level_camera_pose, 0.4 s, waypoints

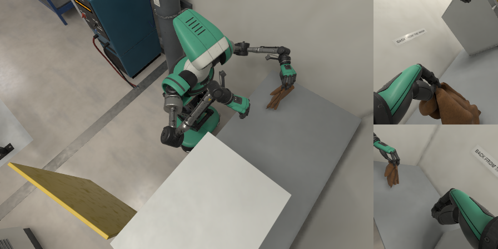R 221 790 415, 17 98 -2, 97 -18 -18, 0, tips 14 45 123, 18 53 126, 4 49 125, -13 51 122, -28 53 109. L 556 971 669, 3 81 -59, -2 59 80, 0, tips 8 -53 118, 22 -52 124, 3 -63 128, -13 -54 123, -27 -52 109. Base. Camera 1993, -5 91 40, 100 5 0
R555697354517598498597482482000t500500500i500500500m500500500r500500500l500500500 L639743417503581441498559580000t500500500i500500500m500500500r500500500l500500500 B500500500

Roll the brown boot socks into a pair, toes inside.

R555697354517599497597483482000t501505497i503494498m499499499r500501500 L637729413523578441476563574000t512474482i498520490m502521490r500503499
